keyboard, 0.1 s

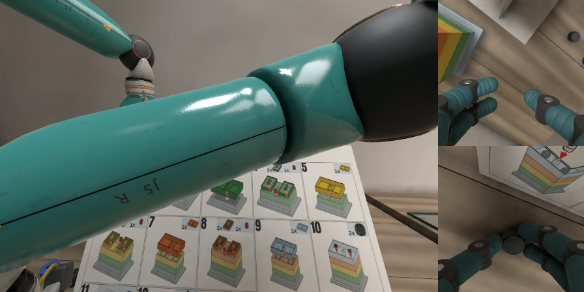R -153 291 63, 0 100 0, 92 0 38, 17, tips 0 -17 146, 12 15 147, -12 19 147. L -181 101 353, 0 100 0, -86 0 -52, 26, tips 0 22 145, 12 -21 146, -12 -21 146. Base. Camera 313, 0 20 98, 100 0 0

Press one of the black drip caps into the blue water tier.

R> x17 index 0 -1 0
